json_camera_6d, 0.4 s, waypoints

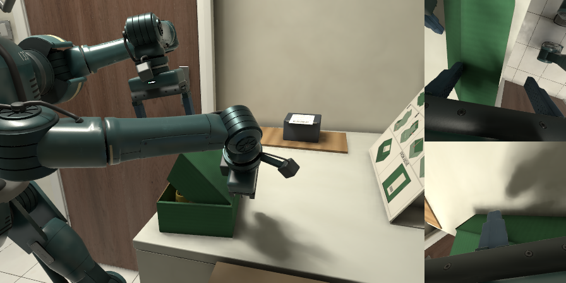R 79 102 666, 17 58 79, -20 81 -55, 0. L -96 -29 693, 20 94 29, -95 11 30, 100. Base. Camera 382, -3 -94 -33
{"right": {"position": [0.079, 0.102, 0.666], "rotation": [0.965, 0.059, -0.257, -0.197, 0.809, -0.554], "gripper": 0.000}, "left": {"position": [-0.096, -0.029, 0.693], "rotation": [-0.245, 0.331, -0.911, -0.949, 0.112, 0.296], "gripper": 0.100}, "base": [0.000, 0.000, 0.000]}

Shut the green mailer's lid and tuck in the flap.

{"right": {"position": [0.079, 0.102, 0.666], "rotation": [0.965, 0.059, -0.256, -0.196, 0.810, -0.553], "gripper": 0.000}, "left": {"position": [-0.081, -0.023, 0.682], "rotation": [-0.210, 0.327, -0.921, -0.977, -0.041, 0.208], "gripper": 0.100}, "base": [0.000, 0.000, 0.000]}
